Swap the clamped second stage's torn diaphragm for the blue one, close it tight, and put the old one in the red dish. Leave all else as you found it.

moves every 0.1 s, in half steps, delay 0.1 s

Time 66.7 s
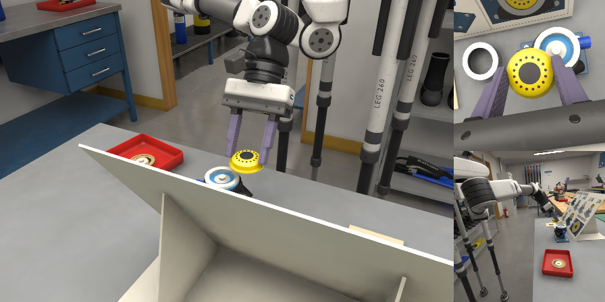C532 R505585378476584452411500545050e474533485

R471520496
R490516498
hold
hold
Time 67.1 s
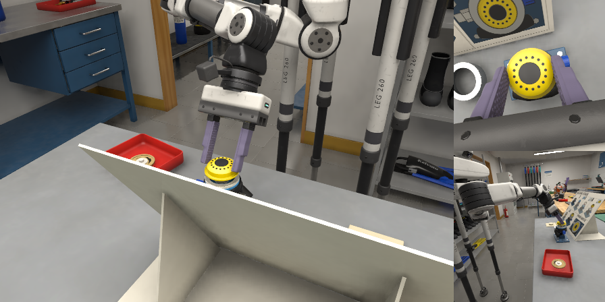C532 R496588377474584452413500549050e474536487

hold
R501506502
R501512502
R500514500
R502512499
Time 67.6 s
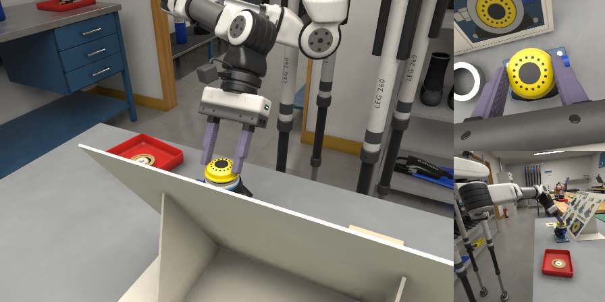C532 R496589377473584452413500549050e473536487

R502508499
hold
hold
R500500500500500500515
hold
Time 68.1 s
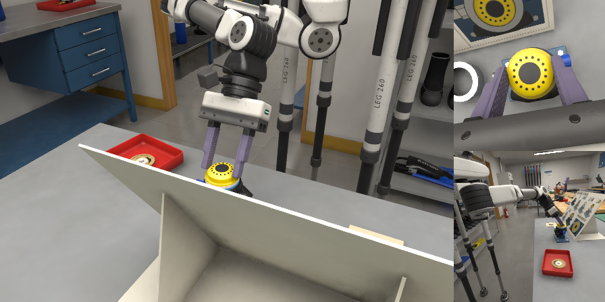C532 R496590377473584452413500549050e473537486

hold
hold
hold
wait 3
R500478500502498499500
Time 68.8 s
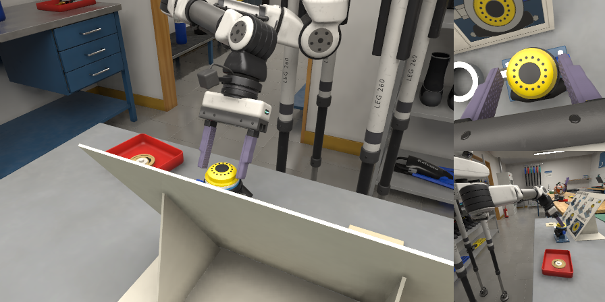C532 R496590377473584452413500549065e473537486

R504458498504494500535
R514456491509484500500
R523470484513474500500
R535488476518470500500
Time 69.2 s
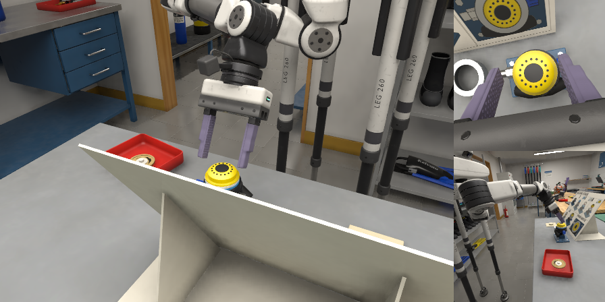C532 R498584376476585453410499544065e474534486

R545500469521468501500
R550508466519468502500
R550510466518468500500
R548510466518468500500
